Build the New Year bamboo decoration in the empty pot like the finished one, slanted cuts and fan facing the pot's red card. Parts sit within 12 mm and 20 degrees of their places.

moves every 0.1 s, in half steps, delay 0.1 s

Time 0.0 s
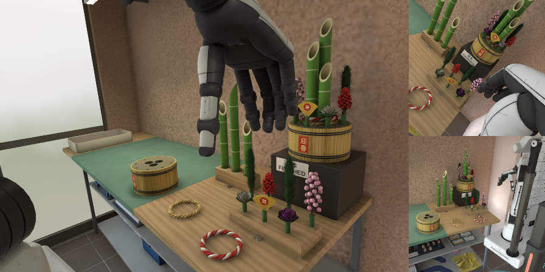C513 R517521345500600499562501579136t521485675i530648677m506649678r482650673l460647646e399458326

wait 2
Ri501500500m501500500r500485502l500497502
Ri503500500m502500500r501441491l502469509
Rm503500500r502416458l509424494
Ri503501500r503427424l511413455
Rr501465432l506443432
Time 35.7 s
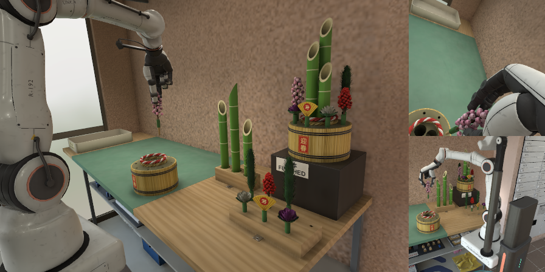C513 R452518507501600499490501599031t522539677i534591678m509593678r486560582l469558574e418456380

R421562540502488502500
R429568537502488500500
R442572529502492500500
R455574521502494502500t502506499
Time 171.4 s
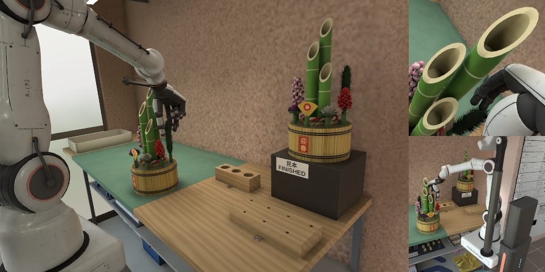C513 R464548500499600499531501595061t521525677i533608678m509607678r486557593l469556584e416456377

R502434498
R502436498
R500438498
R504442489
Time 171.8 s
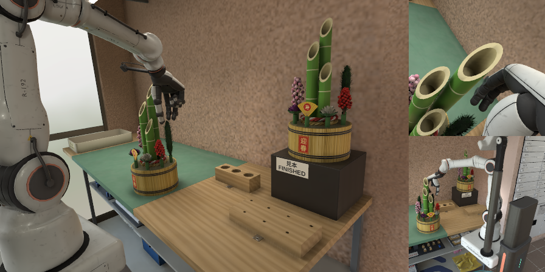C513 R464535500499600500531501595061t521525677i533608678m509607678r486557594l469556584e415456375

R513446476
R527446452
R538442432
R543438423500498500500
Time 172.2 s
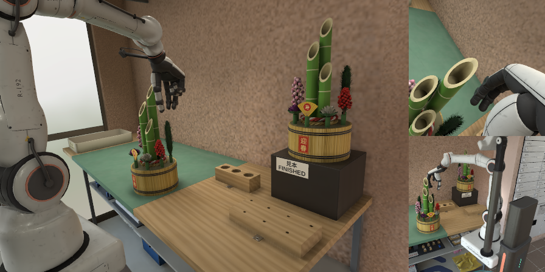C513 R467523495500600499531501595061t521525677i533608678m509608678r486557594l469556584e414455371

R540444429
R530456445
R522466460
R511484480
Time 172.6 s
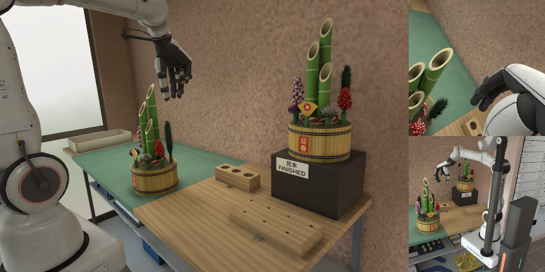C513 R474511480500600500530500595061t521525677i533608678m509608678r486557594l469556584e409455364

hold
hold
hold
hold
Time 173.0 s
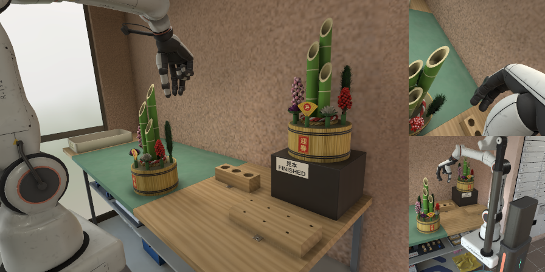C513 R476509478500600499530501595061t521525677i533608678m509608678r486557594l469556584e409455363

hold
hold
hold
hold
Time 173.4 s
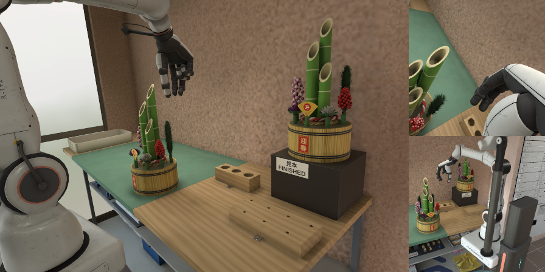C513 R476509478500600499530501595061t521525677i533608678m509608678r486557594l469556584e409455363

hold
hold
hold
hold
